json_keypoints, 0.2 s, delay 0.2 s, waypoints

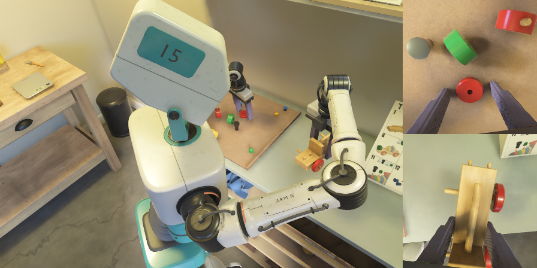R 498 -50 203, 0 0 -100, 26 -97 0, 52. L 433 414 24, 16 5 -99, -26 97 1, 74. Base. Camera -5 -581 987, 15 69 -70, 94 -32 -12
{"right": {"points": [497.9, -49.4, 322.6, 489.3, -15.0, 202.5, 507.6, -84.1, 202.7]}, "left": {"points": [413.8, 408.0, 142.1, 421.4, 459.5, 24.1, 445.6, 368.5, 23.6]}, "base": [0.0, 0.0, 0.000]}

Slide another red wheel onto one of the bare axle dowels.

{"right": {"points": [497.6, -49.1, 323.1, 490.3, -19.6, 203.0, 506.1, -79.1, 203.2]}, "left": {"points": [413.8, 409.3, 142.2, 426.3, 441.0, 23.7, 440.7, 386.7, 24.0]}, "base": [-0.4, 0.1, 0.000]}
